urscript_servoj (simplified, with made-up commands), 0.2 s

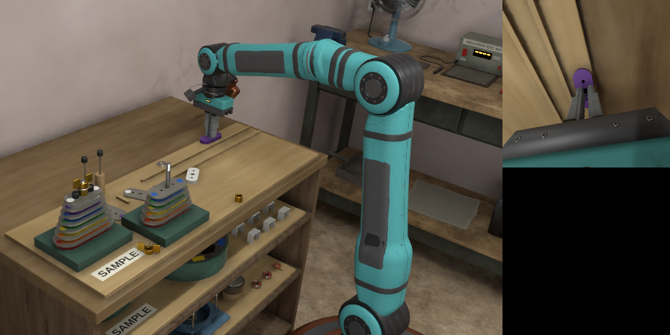R joints 5 5 101 0 74 81, 701 -53 34, 0 0 -100, 100 7 0, 8. Camera -362 1136 772, 53 -71 -47, -76 -64 10
servoj([0.0822, 0.0927, 1.7576, 0.0004, 1.2882, 1.4183])
rq_move(236)

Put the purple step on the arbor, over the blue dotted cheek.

servoj([0.0809, 0.0974, 1.7564, 0.0012, 1.2847, 1.4193])
rq_move(234)
